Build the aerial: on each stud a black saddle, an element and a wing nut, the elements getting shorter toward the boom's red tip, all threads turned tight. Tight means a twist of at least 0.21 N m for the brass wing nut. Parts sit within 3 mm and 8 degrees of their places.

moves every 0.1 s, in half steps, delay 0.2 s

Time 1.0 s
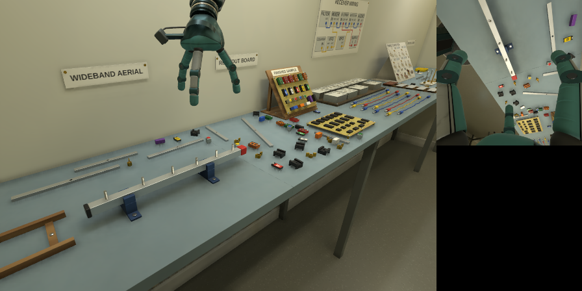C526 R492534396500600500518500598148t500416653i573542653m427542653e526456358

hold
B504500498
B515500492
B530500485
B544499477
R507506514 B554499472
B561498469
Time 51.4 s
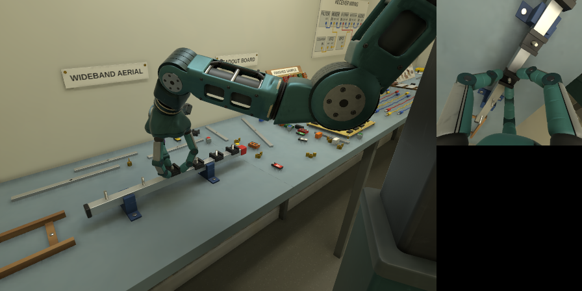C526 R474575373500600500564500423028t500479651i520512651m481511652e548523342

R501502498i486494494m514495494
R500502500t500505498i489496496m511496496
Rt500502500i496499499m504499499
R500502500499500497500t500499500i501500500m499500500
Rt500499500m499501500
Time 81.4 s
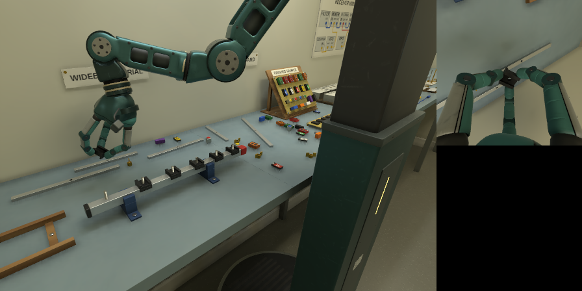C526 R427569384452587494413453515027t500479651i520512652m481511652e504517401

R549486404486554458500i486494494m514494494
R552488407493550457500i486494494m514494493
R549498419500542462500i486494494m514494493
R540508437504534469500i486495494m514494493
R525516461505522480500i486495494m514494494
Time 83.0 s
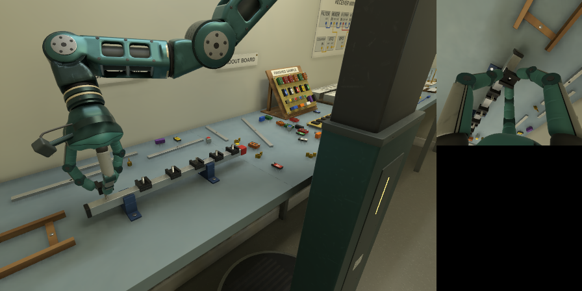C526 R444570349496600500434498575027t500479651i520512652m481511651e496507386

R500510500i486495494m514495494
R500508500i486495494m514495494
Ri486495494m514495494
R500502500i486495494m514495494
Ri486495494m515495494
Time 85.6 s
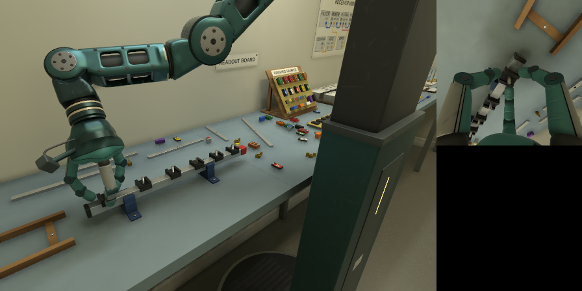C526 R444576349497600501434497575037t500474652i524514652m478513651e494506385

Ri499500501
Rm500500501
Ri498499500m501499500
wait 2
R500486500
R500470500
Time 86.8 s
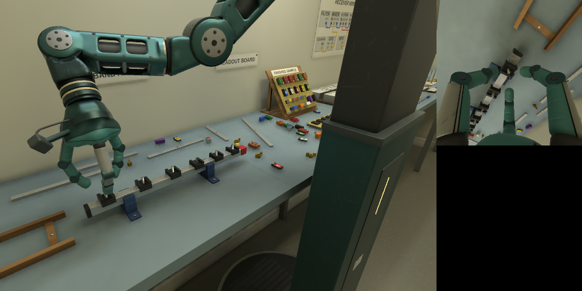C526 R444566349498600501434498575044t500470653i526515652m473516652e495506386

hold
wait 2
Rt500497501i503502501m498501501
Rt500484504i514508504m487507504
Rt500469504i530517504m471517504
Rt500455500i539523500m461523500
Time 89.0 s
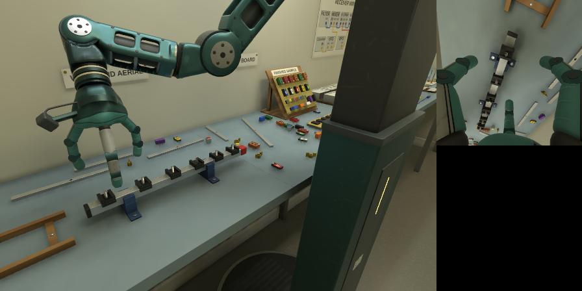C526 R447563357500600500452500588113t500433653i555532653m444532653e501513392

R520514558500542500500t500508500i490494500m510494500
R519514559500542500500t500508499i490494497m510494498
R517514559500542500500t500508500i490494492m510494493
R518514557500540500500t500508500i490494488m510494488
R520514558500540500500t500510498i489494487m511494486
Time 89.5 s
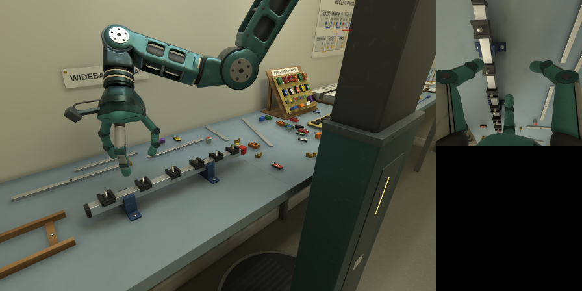C526 R452567372500600500487500599083t500445653i540523652m459524652e512522401

R519514559500542500500t500512492i490494491m510494490
R519514559502542501500t500512489i492495496m509495496
R518514557502542501500t500512487i498499499m502499499
R518514557500542500500t500511492i497498500m503498500
R518514557500542500500t500508496
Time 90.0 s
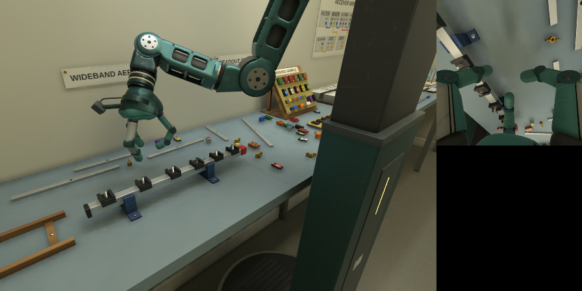C526 R456570387500600499524501597046t500462645i524514637m476514637e525528407

R519514559503542499500t500506499
R519514559503542499500t500495502i497498498m503498498
R519514559500540500500t500494501i500500499m501500500
R518514557500540500500t500501499
R518514557502542501500t500506497i499499500m501499500
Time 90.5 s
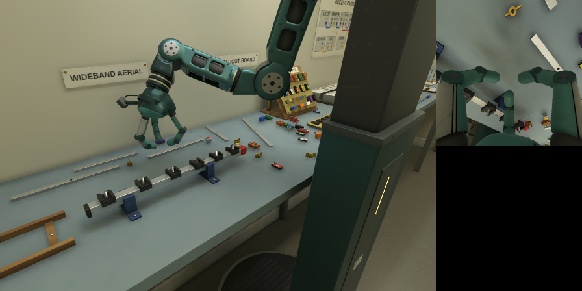C526 R461574402500600500559500581033t500473638i521512636m479512636e535530410

R518512557502542501500t500509496i494496497m506496496
R519514559500542500500t500503500i500500501m499500500
R518514557500540500500
R518514552502538501500
R514512546503534499500
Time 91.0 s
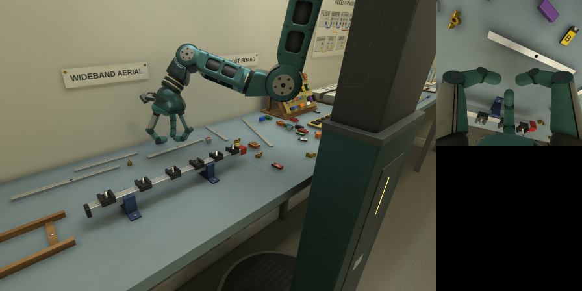C526 R466577417500600499584500554026t500477635i517510635m482510634e544531411

R512512541501528498500
R509512533500522500500
R508512526502518501500
R507512519502514501500
R505510513500510500500
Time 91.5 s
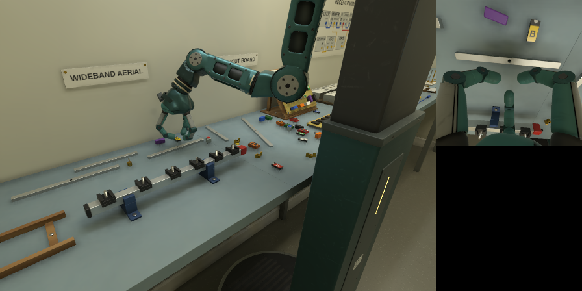C526 R470581429500600499596500528031t500476637i520512637m479512636e547532410

R503506508500506500500
hold
hold
hold
R494504508
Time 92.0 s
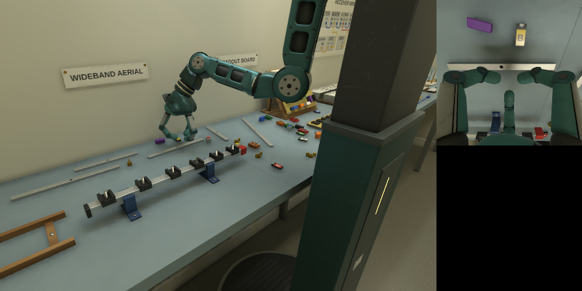C526 R471583432500600500598500520031t500476637i520512637m479512636e548532410

R488508516
R486514520
R489522515
R494532508
R497536501
R500532500
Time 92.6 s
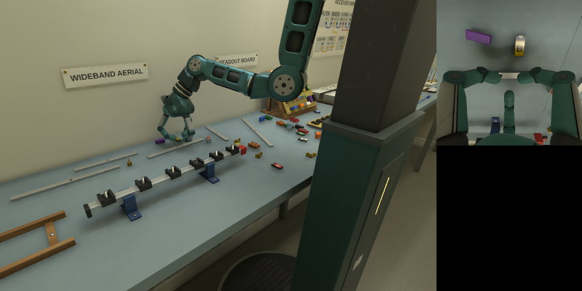C526 R468586435500600500598500520031t500476637i520512637m479512636e546532411

R500524500
R500514500
R500506500
Ri501501500
R500504500t500502500i498499500m502499500
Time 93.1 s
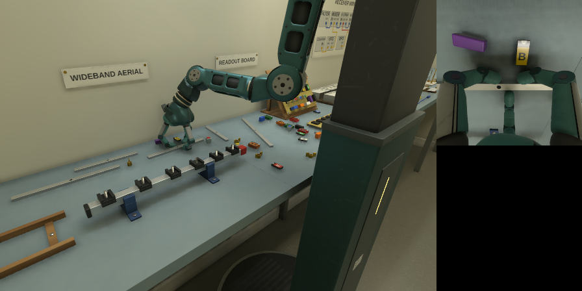C526 R468592435500600500598500520031t500476636i520512636m479512636e545532412

Rt500508500i493496500m507496500
Rt500501500i499499500m502499500
Rt500504498i494497497m506497497
Rt500506496i491495494m510494494
Rt500508496i489494493m511494493
hold
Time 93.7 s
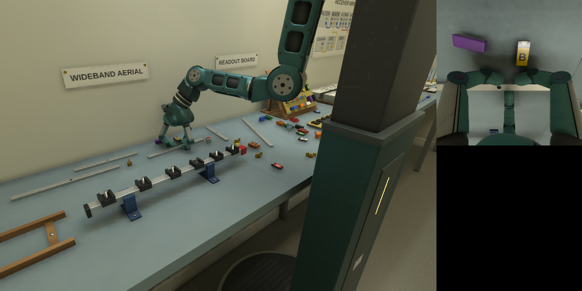C526 R468593435500600500598501520022t500481635i516509635m483510635e545532412

R501494498
R503486499i493496495
R500476500
R500468500
R500458500
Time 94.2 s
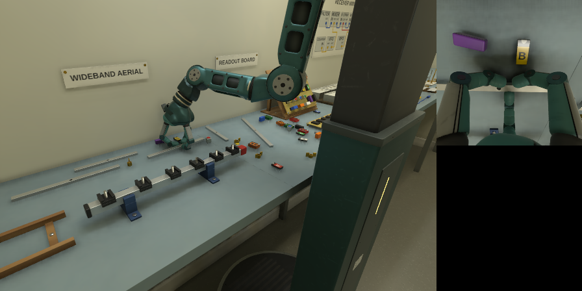C526 R468592435500600500598500520016t500485634i512507633m483510635e545532411

R500456500
R499470502
hold
hold
hold
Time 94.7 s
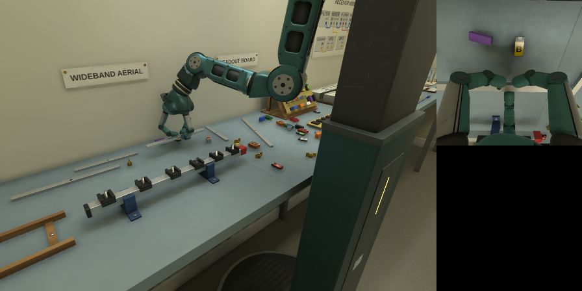C526 R468583435500600500598500520016t500486634i512507633m483510635e545532412

R500490487500492500500
R501478470500480500500
R502470448500462500500
R503466431500448500500
R502464415500436500500
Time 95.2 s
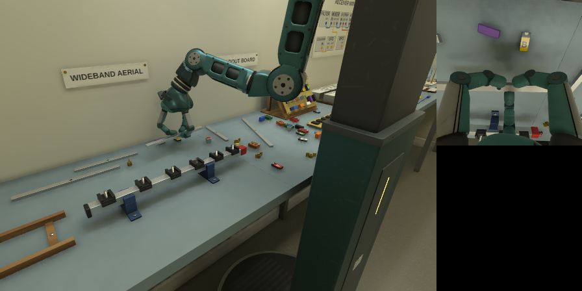C526 R468580433500600500597500526016t500486634i512507633m483510635e545532411

R502462406499428497500
R502466402499426497500
R502474402498424499500
R502488400498424499500
R502496400496424498500
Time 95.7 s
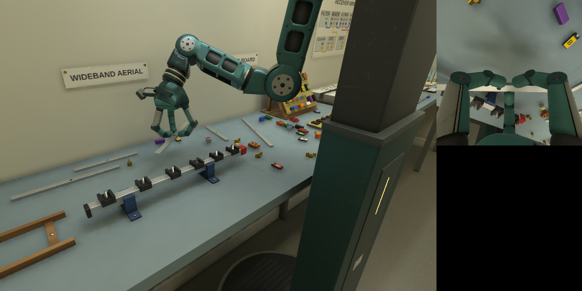C526 R469571409500600501562499578016t500486634i512507633m483510635e542531411

R502500400497424497500
R503502404497426497500
R501506417496436498500
R500514434496450498500
R500518458498470499500
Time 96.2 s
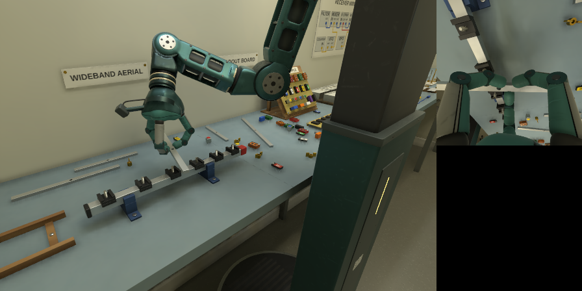C526 R469570383501600500499500600016t500486634i512507633m483510635e533530407

R503520479498486499500
R501512494
R500504500500498500500
hold
hold
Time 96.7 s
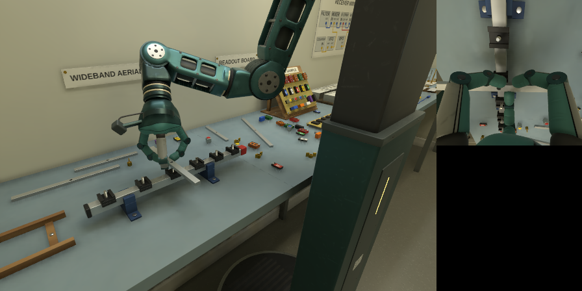C526 R469574375502600500480501598016t500486634i512507633m483510635e528529404

R502502501497500501500
hold
R501506503
R499508502
R500508500
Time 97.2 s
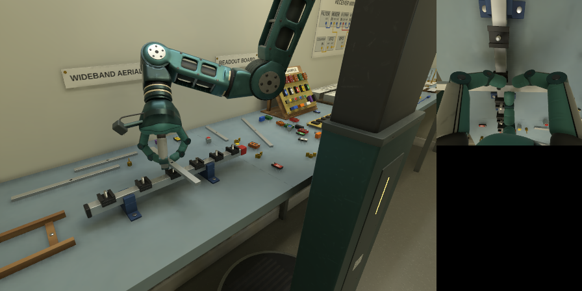C526 R469574375501600499479501598016t500486634i512507633m483510635e529529405

R500506500
hold
hold
hold
R500500500508500506500
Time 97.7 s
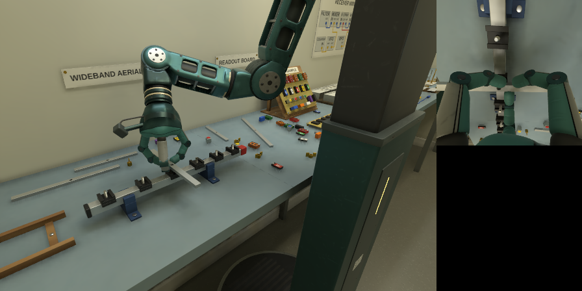C526 R469576376501600499479501598015t500486633i512507633m483510635e529529405

R502502501515500511500
R502504501514496509500
R502506501
R500504500500502500500
R498504499499506502500
R500502500
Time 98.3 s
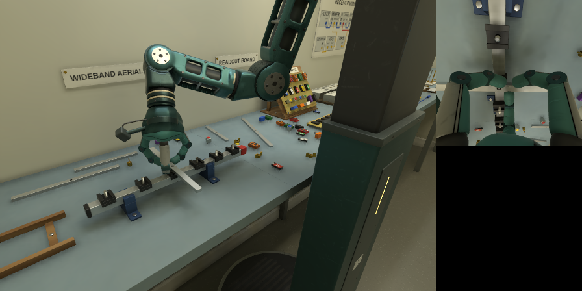C526 R469577376496600507478492597015t500486633i512507633m483510635e531529404

R500502500500498500500t500502498
Rt500500499i497498497m508495495
Rt500495502i503502501m502499499
Rt500492503i507504503m498501501
Rt500492503i508505503m497502501
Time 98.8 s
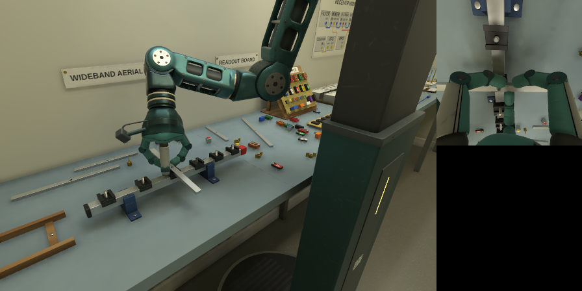C526 R469578376496600507479493598016t500486633i512507633m483510635e531529404

Rt500493503m496502501
Rt500494503m497502501
Rt500494503i501500500
hold
R502504501
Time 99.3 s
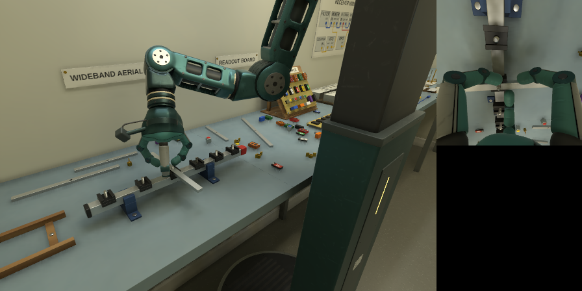C526 R469577376496600506479493598029t500478635i520512636m480512636e531529404

Rt500496503m500500501
R502504501m501500500
Rt500500501i498499499m502499499
R502502501t500503499i495497497m505497497
R502490501t500505498i493496496m506496496
R497476501500498500500t500499501i503501501m498501501
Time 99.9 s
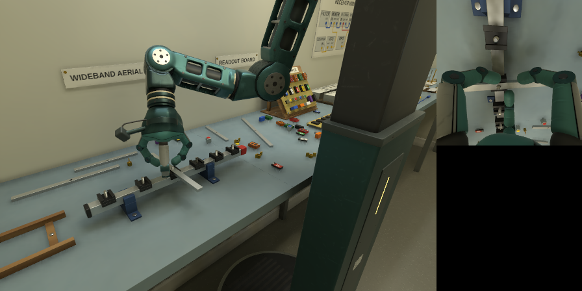C526 R469577376496600506479493598031t500476636i520512636m480512636e531529404

R477468498498486504500
R453468498498470510500
R424480498497452516500
R401492500497438521500
R391502502502432523500
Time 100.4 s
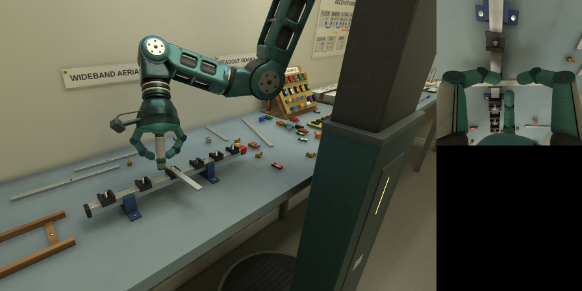C526 R465572376492600505469493595030t500476636i520512636m480512636e526528403

R396504505506432525500
R412506510509430524500
R424506516512430521500
R439508518518430519500
R450506519523430517500
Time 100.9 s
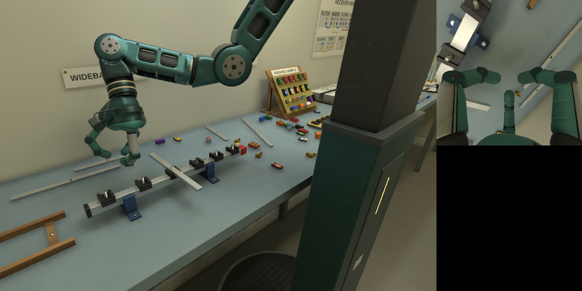C526 R439572377472596497424480562031t500476636i521512636m479512636e506518401

R462506520525428512500
R471504520526428505500
R480502519524428500500
R486500520523428498500
R488498521524428496500
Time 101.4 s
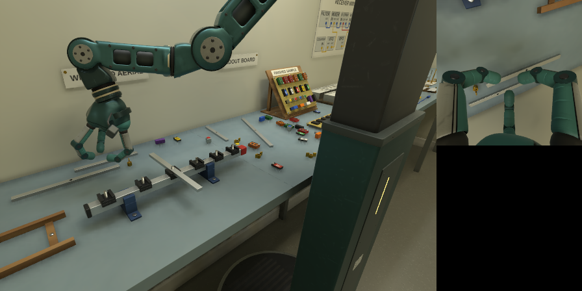C526 R426573382464593494407464500031t500476636i521512636m479512636e495510398

R490498522523428493500
R491496520522428490500
R491496520522428490500
R489494519519426491500
R491496520519426491500
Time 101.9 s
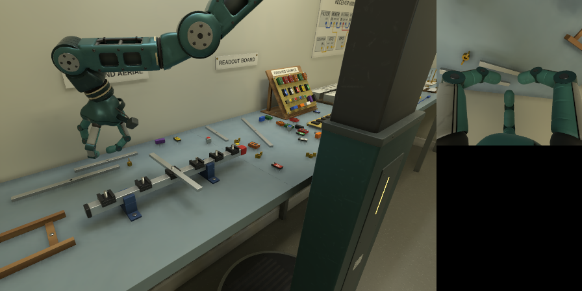C526 R423573387474596492426475437031t500476636i521512636m479512636e489503395

R490494522518428491500
R490494522518428491500
R487494523517426492500
R486498525517426492500
R487498527516426494500
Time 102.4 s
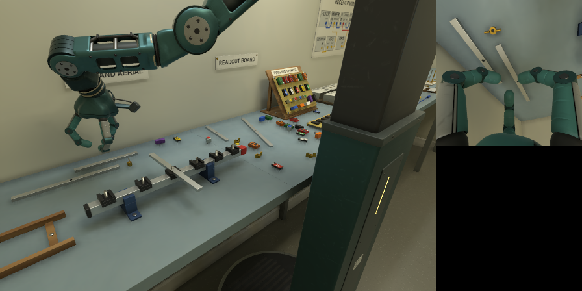C526 R421572393487599495480493402031t500476636i521512636m479512636e488501393

R486498526514428493500
R489500524510434492500
R489502519508444493500
R493504515504460495500
R495502511502474496500
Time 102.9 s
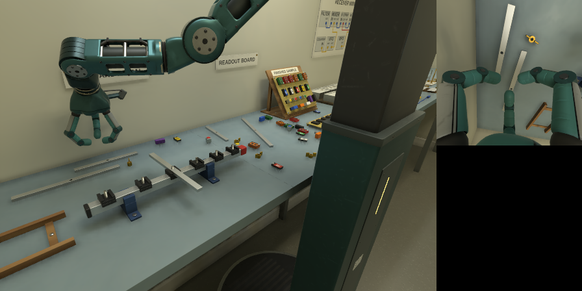C526 R417571400495600502544504410031t500476636i521512636m479512636e492506396

R498500504501486498500
hold
hold
R500500500
hold
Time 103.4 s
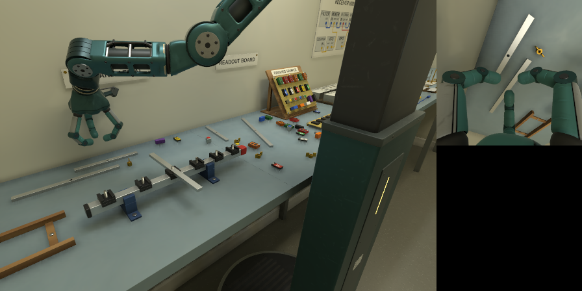C526 R416572402497600504563504422031t500476636i521512636m479512636e493508398

R500510500e500510500
R500526500e500528500
R500542500e500542500
R500546500e500546500
R500540500e500542500
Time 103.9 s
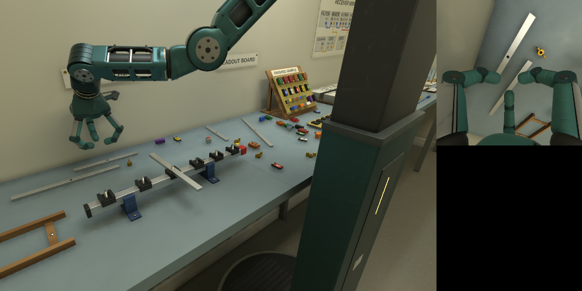C526 R416576402497600504562505422031t500476636i521512636m479512636e493510398

R500524500e502530501
hold
hold
hold
hold
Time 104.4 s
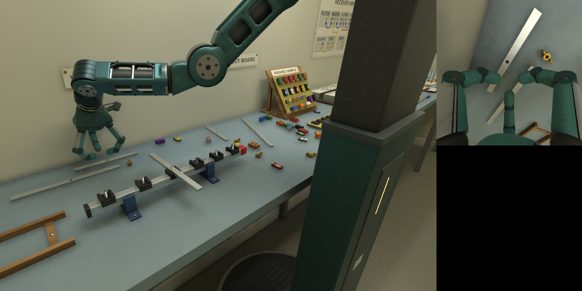C526 R416582402497600504562505422031t500476636i521512636m479512636e493519398

hold
R497506505505500504500t500501500m501500500
R494512508507500508500t500503499i497498499m504498498
R494518508508500506500t500502500i499499500m501499500
R494524508506502505500t500502499i498499499m502499499
R495530506t500504498i495497497m505497497
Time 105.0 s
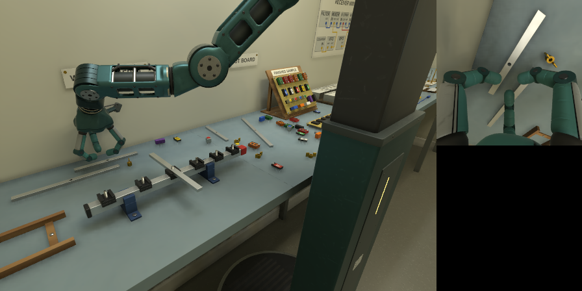C526 R415584403494600507562509422028t500478636i520511636m481511636e494520398

R498536504t500500501i500500501m499500501
R498530504
R499522502
R503512499496500498500
R503508497494500495500t500499500
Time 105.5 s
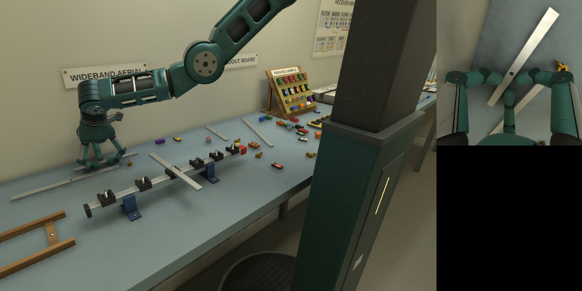C526 R414592404492599509561512422026t500479636i519511636m481511636e492517397

R503506497491500491500
R503504497491500491500
hold
hold
hold
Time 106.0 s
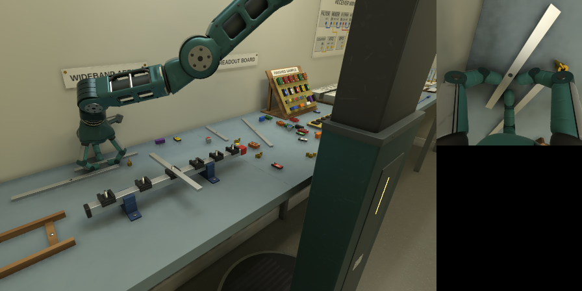C526 R415593404497600504562505421027t500478637i519511636m481511636e489515398

Rt500503500i499499501m501499501
Rt500505500i497498501m504498501
Rt500505500i496498501
Rt500502500i496498500m504498500
Rt500499499i498499500m505497500
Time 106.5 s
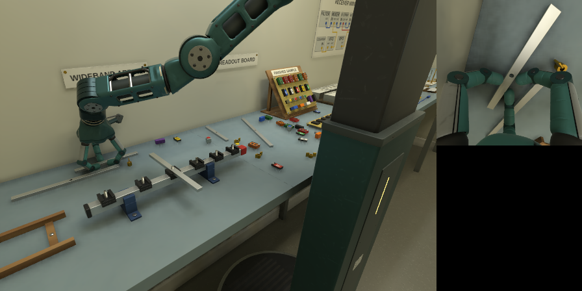C526 R415593404497600503562504421022t500481637i517510636m483510636e489515398

Rt500502498i498499498m502499498
Rt500506496i494497496m505497496
Rt500509495i490494493m509495493
Rt500510495i489494493m510494493
R500496500
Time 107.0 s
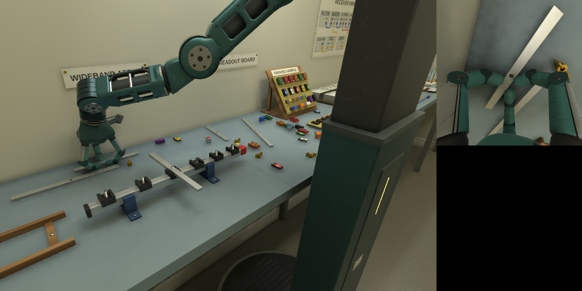C526 R415593404497600503562504421018t500481636i514508635m486508635e489515398

R500488500i492495494m508495494
R501476498m507496495
R504466495
R504458495
R504456495
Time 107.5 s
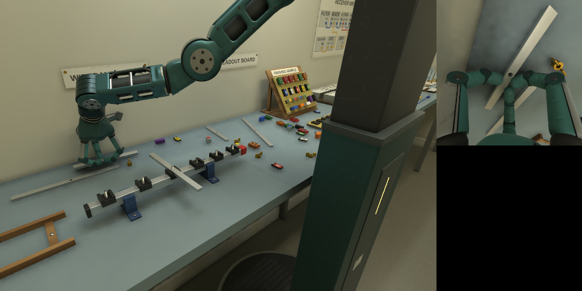C526 R415590403498600503562504421013t500480637i510506634m490506634e490516398

R502470496
R501488498
hold
hold
R500490496499510502500
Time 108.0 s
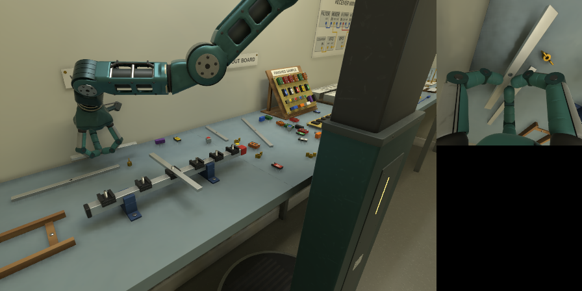C526 R416583403497600503562504421013t500480637i510506634m490506634e493519398

R498478490498522504500
R498476481497538505500
R498482475495550506500
R500488471490562507500
R498490471489568506500
R500492471487572505500
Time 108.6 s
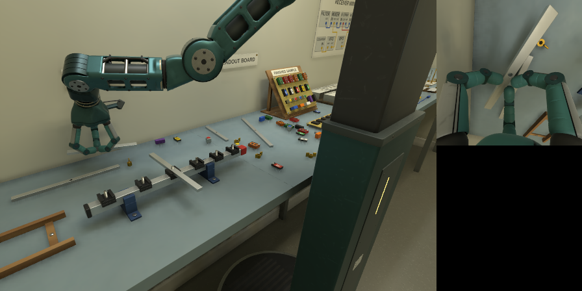C526 R416579399494600502540504408013t500480637i510506634m490506634e490515396

R502492472486572507500
R502494472486572507500
R501496474483572508500
R502496477483572508500
R503498479483572508500
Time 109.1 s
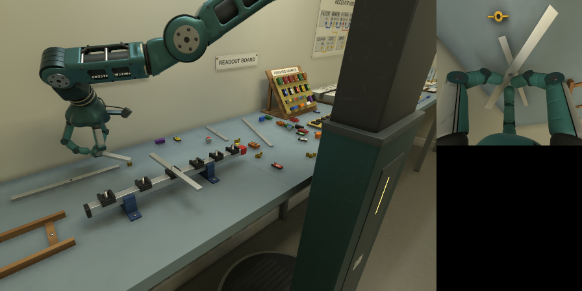C526 R415577391487599496478493403013t500480637i510506634m490506634e481503392

R502498481483572508500
R503498484483572508500
R504498486481570509500
R506496487481570509500
R508496488480570506500
